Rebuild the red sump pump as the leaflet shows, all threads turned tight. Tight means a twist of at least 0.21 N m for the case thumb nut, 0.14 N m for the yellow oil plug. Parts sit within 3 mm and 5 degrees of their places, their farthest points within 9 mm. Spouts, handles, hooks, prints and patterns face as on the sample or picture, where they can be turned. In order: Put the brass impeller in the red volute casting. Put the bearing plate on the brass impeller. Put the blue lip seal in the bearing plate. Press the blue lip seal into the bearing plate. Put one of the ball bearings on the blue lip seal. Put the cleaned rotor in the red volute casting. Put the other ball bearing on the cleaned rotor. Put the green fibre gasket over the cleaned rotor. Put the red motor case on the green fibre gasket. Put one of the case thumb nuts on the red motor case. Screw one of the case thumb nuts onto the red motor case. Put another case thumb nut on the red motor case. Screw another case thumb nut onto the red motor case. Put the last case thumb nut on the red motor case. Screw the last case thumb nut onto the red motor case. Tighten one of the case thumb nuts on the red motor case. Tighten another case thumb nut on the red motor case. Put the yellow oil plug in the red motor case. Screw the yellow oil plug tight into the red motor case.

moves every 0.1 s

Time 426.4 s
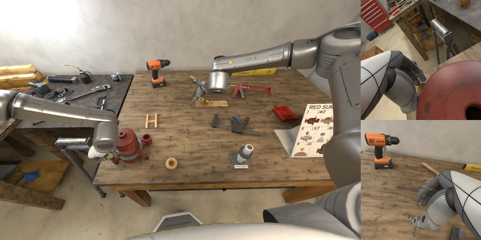C549 R524621397459591510524500597031t515527634i525574636m507574635r489543571e604532329 L417650322512599510599487505034t515474634i525425635m507425635r489456571e376543300

L500501499
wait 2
Lt500499500i500501500
Lt501496500i500504500m500504500
hold
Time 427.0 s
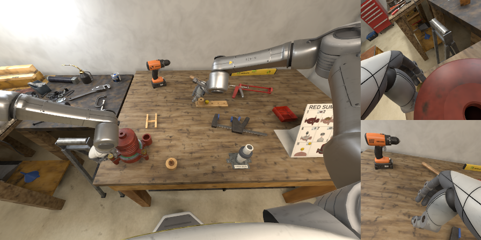C549 R524621397459591510524500597031t515527634i525574636m507574635r489543571e604532329 L417650322512599510599487505030t515472634i525427635m507426635r489456571e376543300

Lt501496500i500504500
Lt500497500i500504500m500504500
Lt500501500i500504500
Li500504500m500504501
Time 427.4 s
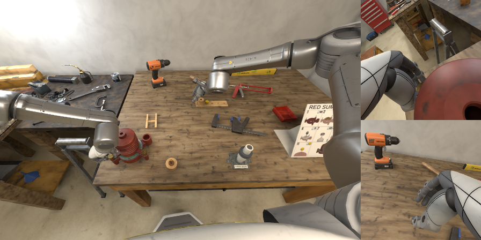C549 R524621397459591510524500597031t515527634i525574636m507574635r489543571e604532329 L417650322512599510599487505024t515471634i526431636m507431635r489456571e376543300

Li500499500m500504501
Li500499500m500504500
Lt501485497i499508498m500506497r500500499
Lt503474492i498514496m500510494r500500497
Lt502475492m500511494
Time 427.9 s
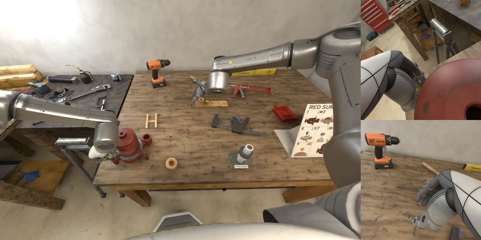C549 R524621397459591510524500597031t515527634i525574636m507574635r489543571e604532329 L417650322512599510599487505021t515469634i526432635m507433635r489456570e376543300

Lt503471489i498515495m499513494r500500497
Lt503467487i497517494m499516493r500500497
L500499499500502500500t504465485i497519493m499517492r500500497
L500499499501510501500t505460481i496521491m499519490r500500497
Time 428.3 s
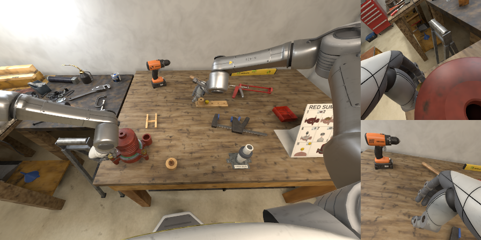C549 R524621397459591510524500597031t515527634i525574636m507574635r489543571e604532329 L417650322512599510599488503019t516468634i525433635m507433635r489456566e376543300

L500499499503519502500t504465485i497518493m499516492r500499497
L500499499504523502500t503465485r500499497
L500499499503524502500t504463483i498520492m500517492r500499497e501491500
L500499499503524502500t505459479i497523490m500519490
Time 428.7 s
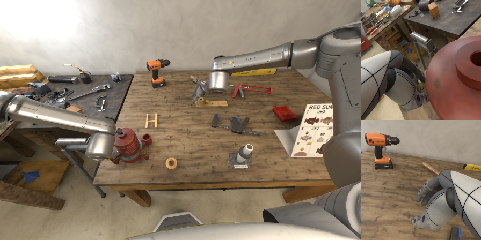C549 R524621397459591510524500597031t515527634i525574636m507574635r489543571e604532329 L417650322512599510594492467018t516467633i526433635m505433634r489455562e376540300

L500499499503524503500t505455476i496525489m500522489r500499498
L499499499503524503500t504461481i496521491m500519490
L499499500503524502500t503467485i497519492m500516492r500499499
L500499500503524502500t503462482i498522491m500518491
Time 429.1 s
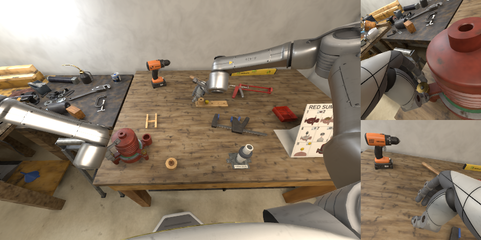C549 R524621397459591510524500597031t515527634i525574636m507574635r489543571e604532329 L417650322512599509576497435018t516467633i526432635m504434634r489454560e374537298

L500499500504524502500t504458478i496524489m501520489
L500499500504524502500t505454474i495528487m501522488
L500499501503522502500t505455474e487498484
L502498502503514501500t505456475i494530486m500520489
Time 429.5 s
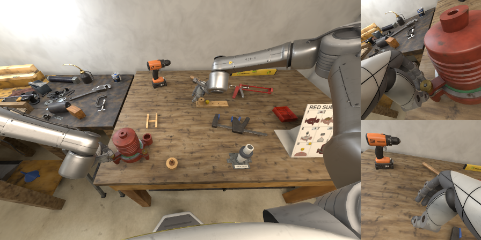C549 R524621397459591510524500597031t515527634i525574636m507574635r489543571e604532329 L416651322511599509553502415012t516464632i525431635m510441632r489454560e370535292

Lt506456475i497528488m496514492
Lt506456475
Lt506457475i497531486m500497503
Lt504466484i501524491m500500501
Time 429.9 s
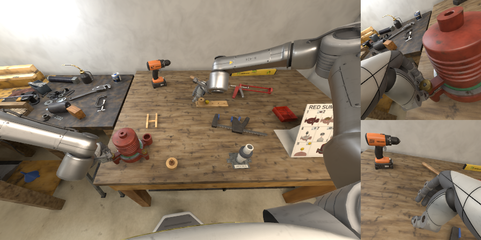C549 R525621398459591510524500597031t515527634i525574636m507574635r489543571e605532329 L416651321512599510549503413006t517463632i523429636m506452625r489454560e369535291

L506497505t501488496i501508498
Lt500501500i497500500m500501499
Lt500501500i499500500m500500499
Li499499500m500498500
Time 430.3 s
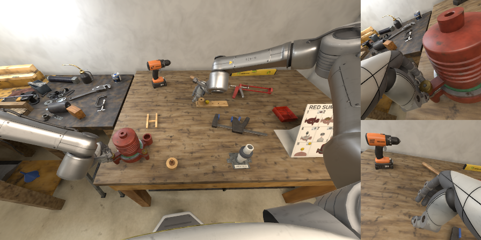C549 R525621397459591510524500597031t515527634i525574636m507574635r489543571e605532329 L417651322512599510549503413010t516467633i522428636m506454624r489454560e369535291

Lt500499499
Lt500500499i499497500m501494502
Lt499504500i500494500m502483507r500501503
Lt499506501i502495500m503472511r500502506
L505498503500500500500i502497499m503465513r500502508
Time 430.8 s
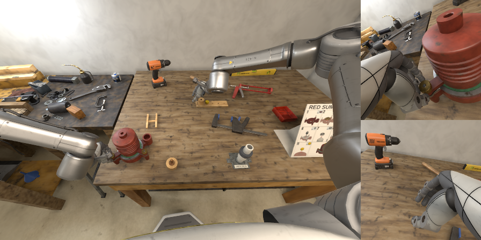C549 R524621397459591510524500597031t515527634i525574636m507574635r489543571e605532330 L417650322512599510549503413017t515470633i522423636m506450623r489455563e369535291

Li502501499m502461513r500502507
Lt500501501i502502500m501462511r500501505
Lt500500501i502503500m499492503
Lm499510500
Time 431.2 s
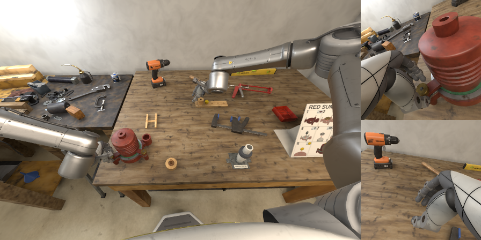C549 R524621397459591510524500597031t515527634i525574636m507574635r489543571e603532328 L417650322512599510549503413041t515473634i525424636m507409637r489457570e368535291

Lm499516499r500500501
L499499497
Lm500505499
hold
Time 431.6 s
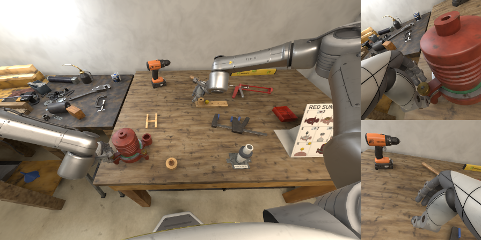C549 R524621397459591510524500597031t515527634i525574636m507574635r489543571e604532329 L417650322512599510549503413032t515473634i526426635m507425636r489457571e369535291

hold
L501500500
L501500500
hold
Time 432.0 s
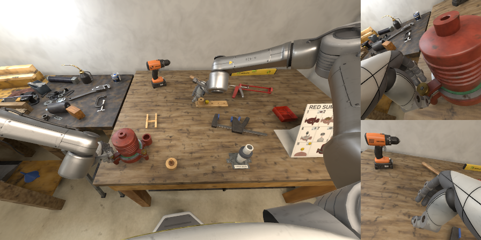C549 R524621397459591510524500597031t515527634i525574636m507574635r489543571e604532329 L417650322512599510549503413031t515473634i526426635m507426635r489457571e369535291

hold
hold
L500499499498480498500
L500499500495459496500
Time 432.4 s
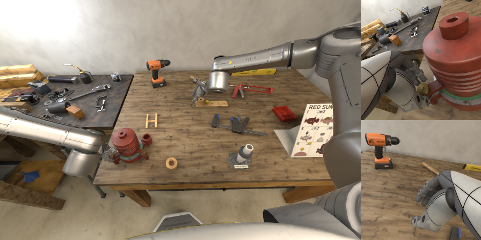C549 R524621397459591510524500597031t515527634i525574636m507574635r489543571e604532329 L417650323512599510566500425031t515473634i526426635m507426635r489457571e370537293

L501499500494452495500
L502500499494452495500e512516515
L501500498494451495500
L501499499494455496500
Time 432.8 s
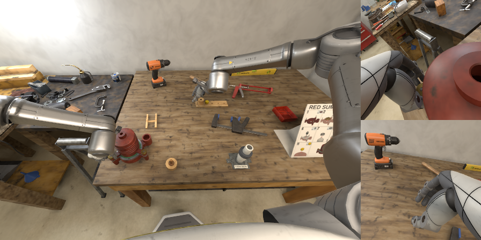C549 R524621397459591510524500597031t515527634i525574636m507574635r489543571e604532329 L417650322512599510599489488031t515473634i526426635m507426635r489457571e373544298

L501499499496472497500
hold
hold
L500499498500500500500
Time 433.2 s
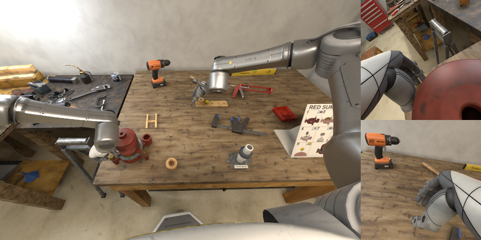C549 R524621397459591510524500597031t515527634i525574636m507574635r489543571e604532329 L417650323512599510599487504031t515473634i526426635m507426635r489457571e374546298

Lt500498500i500501500m500502500
L500499498t501495500i500504500m500505500
L499499498t501495500i500504500m500505500
Lt501495500i500504500m500505500
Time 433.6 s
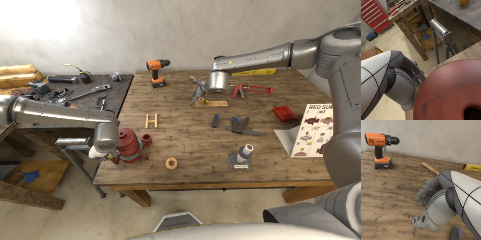C549 R524621397459591510524500597031t515527634i525574636m507574635r489543571e604532329 L417650322512599510599487505025t515471635i526429635m507430635r489457571e374546298

Lt500500499i500505500m500505500
Lm500501499
Li500505500m500500499
Lt500499500i500505500
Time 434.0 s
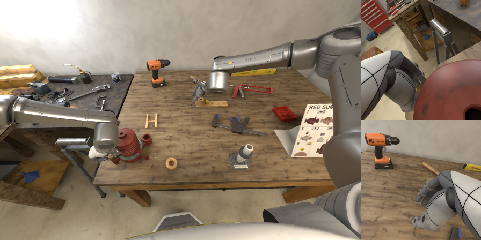C549 R524621397459591510524500597031t515527634i525574636m507574635r489543571e604532329 L417650322512599510599487505024t515472634i526433636m507431635r489457571e374546298

Lt501489498i499504499m500506499
Lt503468489i497513495m499516494r500500497
L501499498500502500500t507452476i496522489m499523488
L501499498501510501500t507451474i496524488m498523487r500500497
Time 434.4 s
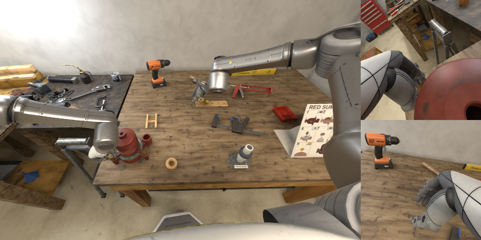C549 R524621397459591510524500597031t515527634i525574636m507574635r489543571e604532329 L417650322512599509599488502019t515469634i527436635m511433635r489457569e374546298

L500499499503519502500t505459481i496519492m497520490r500500497e501492501
L500499500504524502500t505461482i493516493m493520490r500500497
L500499500503524502500t506456478i491517492m494523488r500500497
L500499499503524502500t507453474i495523489m499523487r500499497
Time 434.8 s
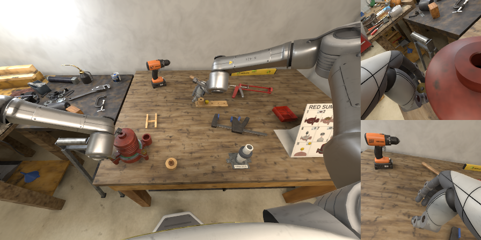C549 R524621397459591510524500597031t515527634i525574636m507574635r489543571e604532329 L417650322512599510594492467019t515469634i525434635m508433635r489457565e373542298

L499499499503524502500t507451473i496526488m499524487r500499497
L500499500504525502500t507451473m496525486r500499497
L501499501504525503500t507452473i490523489m496526486r500499497
L500499500503524503500t507452473i494527487m498524486
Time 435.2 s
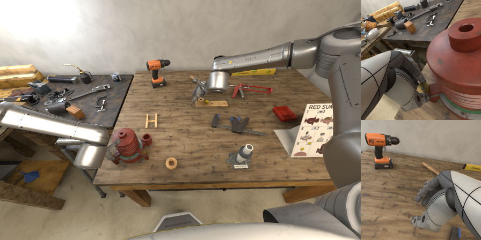C549 R524621397459591510524500597031t515527634i525574636m507574635r489543571e604532329 L417650322512599510579497439018t516468633i522432635m505435635r489455562e371540295

L500499499503524502500t507452473m501523487r500499499e493490491
L500499500504524501500t507453473i502531486r500498499
L502499502504523501500t506454474i494530486m499519489
L503498503502515501500t506455475i491531485m501508496e493498490
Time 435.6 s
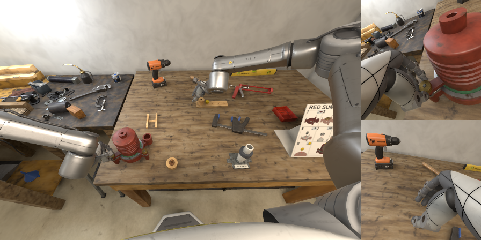C549 R524621397459591510524500597031t515527634i525574636m507574635r489543571e605532330 L417651322512599510551502414010t516464632i527430636m506447629r489453560e368536291

L504498503t506456475i492533484m500504498
L506497504501501500500t505457476i495535483m499499501
Lt505457475i495536482m500495504
Lt503465483i496528488m500497502
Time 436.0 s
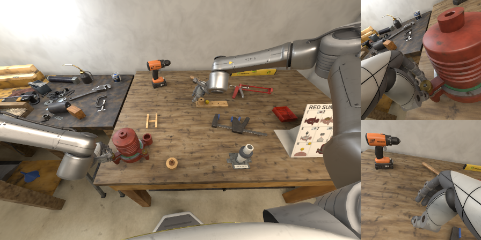C549 R524621397459591510524500597031t515527634i525574636m507574635r489543571e605532329 L416651322512599510549503413008t516464632i526430636m506449629r489453560e367537289

Lt501487496i498510497m500501499
Lt500501500i499500500
Li500499500m500502498
L505498503i500499500m500500499
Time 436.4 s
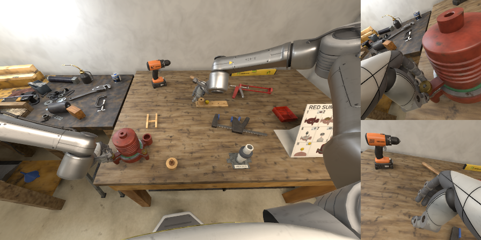C549 R524621397459591510524500597031t515527634i525574636m507574635r489543571e605532329 L417651322512599510549502413012t516467633i525428636m506450627r489453560e367537289

Lt500499499i500499500
Lt500500499i500497500m500497500
Lt499505500i500494499m501486503r500501503
Lt499506501i500495499m502476506r500503506
Lt499506502i500498500m502471508r500503507
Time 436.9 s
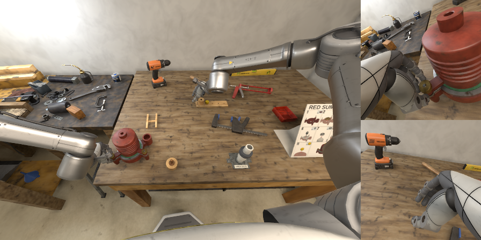C549 R524621397459591510524500597031t515527634i525574636m507574635r489543571e605532329 L417651322512599510549502413022t515471633i525423635m506443628r489454563e367537289

Lt500502501i500502500m502472508r500502507
Lt500500501m501489504r500501505
Lm500503501r500500504
Lm499508500
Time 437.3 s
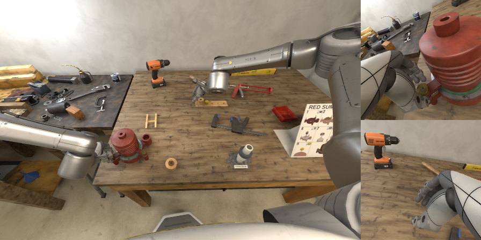C549 R524621397459591510524500597031t515527634i525574636m507574635r489543571e604532329 L417650322512599510549503413035t515473634i525425636m508419636r489457570e366537288

Lm499507499
hold
hold
hold
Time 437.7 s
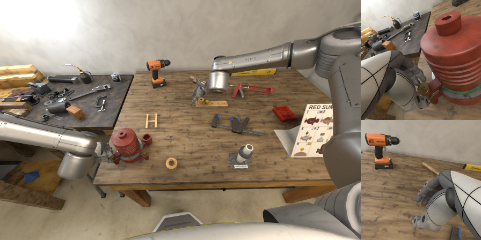C549 R524621397459591510524500597031t515527634i525574636m507574635r489543571e604532329 L417650322512599510549503413032t515473634i525425636m507426635r489456571e366537289

L500499499
L500499498
hold
hold
hold
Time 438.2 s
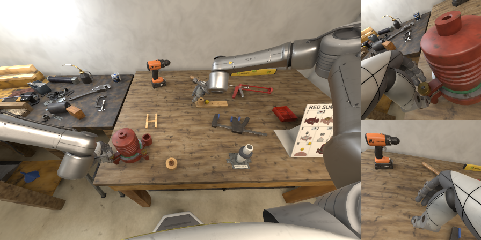C549 R524621397459591510524500597031t515527634i525574636m507574635r489543571e604532329 L417650322512599510549503413032t515473634i525425636m507426635r489456571e366537288

L500499499498480498500
L500499499495459496500e516515521
L502500499494452495500
L502500500494451495500
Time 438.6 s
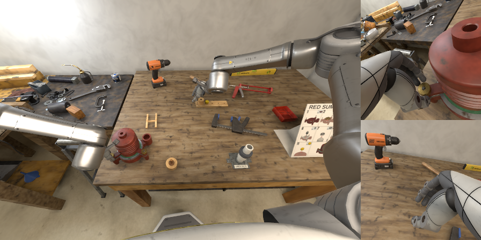C549 R524621397459591510524500597031t515527634i525574636m507574635r489543571e604532329 L417650322513599511584495445032t515473634i525425636m507426635r489456571e370541294

L501499499493451496500
L501499498494455496500e508514510
L501499498496472497500
hold
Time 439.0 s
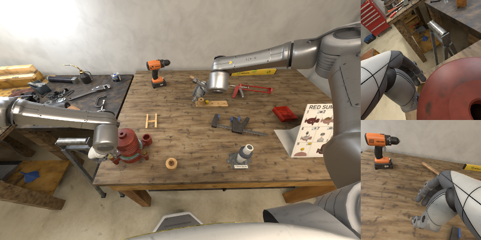C549 R524621397459591510524500597031t515527634i525574636m507574635r489543571e604532329 L417650322512599510599488503032t515473634i525425636m507426635r489456571e373547297

L500500499500498500500
hold
L500499499500500500500
hold
hold
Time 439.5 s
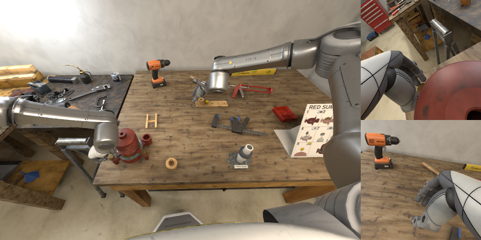C549 R524621397459591510524500597031t515527634i525574636m507574635r489543571e604532329 L417650322512599510599488505032t515473634i525425636m507426635r489456571e373547297

Lt501497500i500504500m500503500
Lt501495500i500505500m500504500
Li500505500m500504500
Lt500501500i500505500m500504500
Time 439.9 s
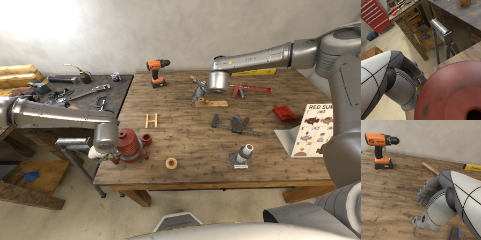C549 R524621397459591510524500597031t515527634i525574636m507574635r489543571e604532329 L417650322512599510599488505025t515471635i525430636m507430635r489456571e373547297

Li500505500m500504501
Li500506500m500504501
Li500501500m500505500
Lm500506499
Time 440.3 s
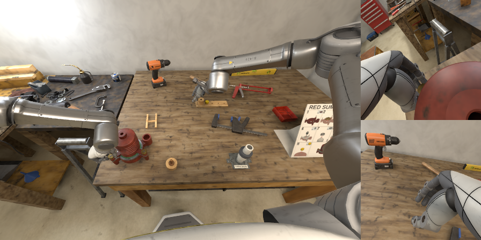C549 R524621397459591510524500597031t515527634i525574636m507574635r489543571e604532329 L417650322512599510599488505024t515474635i525433636m507434636r489456571e373547297

Lt501496499i500503499m500502499
Lt502477494i498513496m500509496r500500498
Lt504464487i497519493m499516492r500500497
Lt505460484i497521492m499519490r500500497
Lt505460483i497521491m498519490r500500497
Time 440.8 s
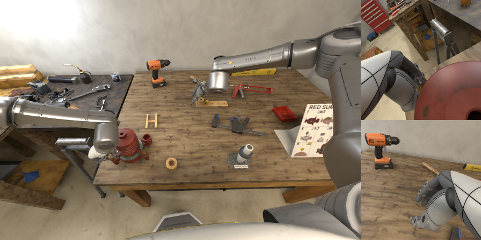C549 R524621397459591510524500597031t515527634i525574636m507574635r489543571e604532329 L417650322512599510599488505019t515470634i526435636m507436635r489456569e373547297

Lt505460482i496522491m498520490r500500497
L501499500501506500500t505457480i494522490m499520489r500500497
L500499500502515501500t506455478i493525489m503516492r500500497
L500499500503522502500t506452474i492529486m504514492r500499497
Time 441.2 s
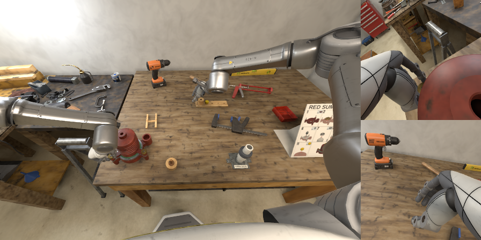C549 R524621397459591510524500597031t515527634i525574636m507574635r489543571e604532329 L417650322512599510599489494015t515469634i526434636m502442633r489456565e373546297

L500499501503524502500t507450472i494532485m503516491r500499497
L501498505504525502500t507451472i496532485m498518488r500499497
L502497506504525502500t507453473
L503497505504524502500t507453473r500499498e497489496
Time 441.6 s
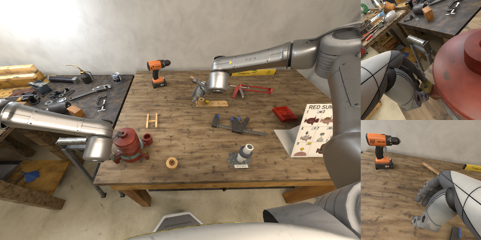C549 R524621398459591510524500597031t515527634i525574636m507574635r489543571e604532330 L417651322512599509591493458005t516465633i527431637m505456624r489455561e372544296

L503498505504524502500t506455474m500502500
L503497504504525502500t506456475i493534484r500498499
L504497504503525502500t506457475i492535483
L505498504503524502500t506457476i493536483
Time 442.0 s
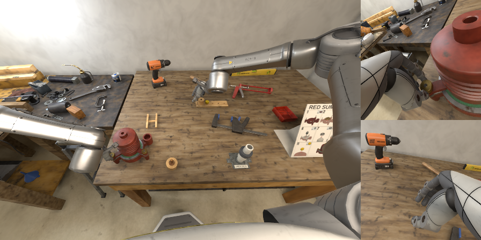C549 R524621397459591510524500597031t515527634i525574636m507574635r489543571e604532329 L417651322512599509570498429004t516463632i526430637m505456625r489453560e369540292

L505497503504525502500t506457476
L506497502503520501500t506458476
L506498502502510500500t506458476
Lt506458476
